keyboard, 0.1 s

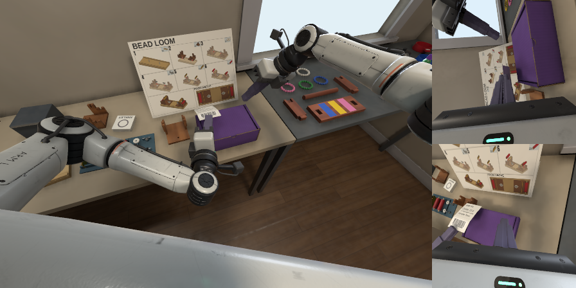R 112 407 506, -47 85 24, 84 34 42, 0. L -24 407 389, 2 18 98, 6 98 -18, 0. Base. Head 8 55. Camera 1356, 0 81 58, 100 0 0

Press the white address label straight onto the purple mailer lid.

R> z2 L> d22 f1 w3 x1
